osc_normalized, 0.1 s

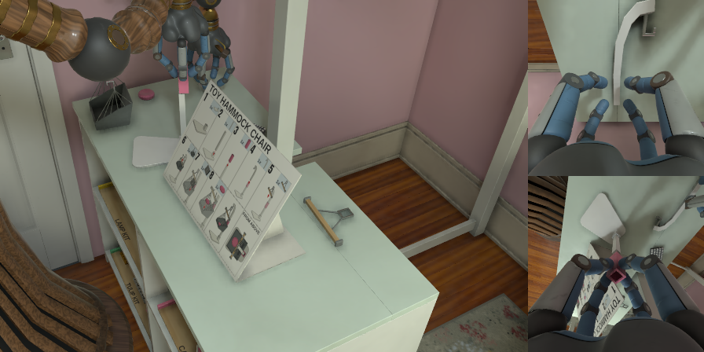R 429 388 267, -1 0 -100, 99 17 -1, 20, tips 0 -19 178, 20 0 178, 0 20 178, -20 0 178. L 465 685 67, 0 -1 -100, -24 -97 1, 48, tips 0 34 178, 34 0 179, 0 -34 178, -34 0 179. Base. Camera 645 -913 1038, 1 76 -65, 100 3 5

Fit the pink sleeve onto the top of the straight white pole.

[-0.016, 0.010, -0.011, 0.000, 0.000, 0.000, 0.95, 0.000, 0.000, 0.000, 0.000, 0.000, 0.000, 0.000, 0.000, 0.000, 0.000, 0.000, 0.000, 0.000, 0.000, 0.000, 0.000, 0.000, 0.000, 0.50, 0.000, 0.000, 0.000, 0.000, 0.000, 0.000, 0.000, 0.000, 0.000, 0.000, 0.000, 0.000, 0.000, 0.000, 0.000]
